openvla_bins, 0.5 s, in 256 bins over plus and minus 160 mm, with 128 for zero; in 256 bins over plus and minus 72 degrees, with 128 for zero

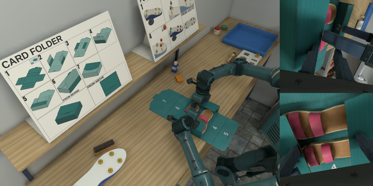R 307 79 1171, -2 73 69, 61 -53 59, 110. L 283 124 1110, 52 -10 85, 33 -89 -30, 30. Base. Camera 1760, 0 -71 -71

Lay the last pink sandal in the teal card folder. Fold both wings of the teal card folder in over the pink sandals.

126 144 141 131 129 127 255 129 126 128 128 128 128 70 128 128 128
